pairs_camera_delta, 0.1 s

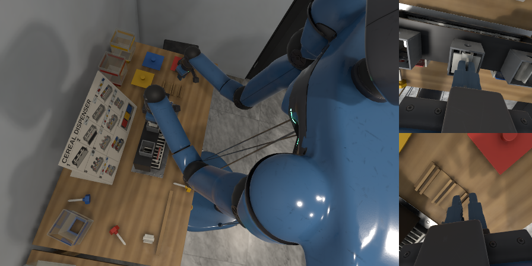R -97 -304 1282, -29 22 93, 72 -59 37, 14. L -200 -57 1052, -18 35 92, 18 -91 38, 2. Base. Camera 1179, 18 -35 -92

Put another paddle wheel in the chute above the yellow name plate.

R: position x=+0 y=+0 z=+0 | L: position x=-2 y=+5 z=+12 rotation rx=+0.0 ry=+0.0 rz=+0.0 grip=-2
